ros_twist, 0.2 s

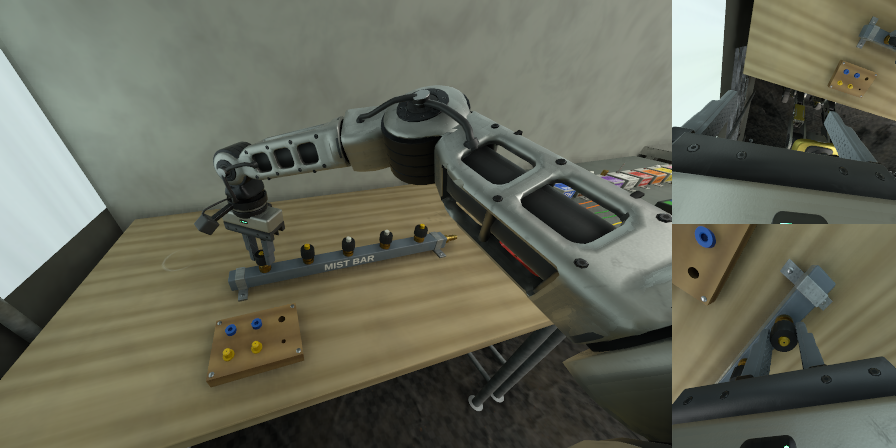R 523 -4 79, 0 0 -100, 67 75 0, 30. L 379 299 374, 0 0 -100, 0 -100 0, 110. Base. Head -20 34. Camera 122 -30 417, 77 -28 -57, -34 -94 0

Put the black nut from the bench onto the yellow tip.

right_twist: {linear: {x: 0.000, y: 0.000, z: 0.000}, angular: {x: 0.00, y: 0.00, z: -2.09}}
right_gripper: {position: 0.021}
left_twist: {linear: {x: 0.000, y: 0.000, z: 0.000}, angular: {x: 0.00, y: 0.00, z: 0.00}}
left_gripper: {position: 0.110}
cmd_vel: {linear: {x: 0.000, y: 0.000}, angular: {z: 0.00}}
head: {pan: 0.00, tilt: 0.00}
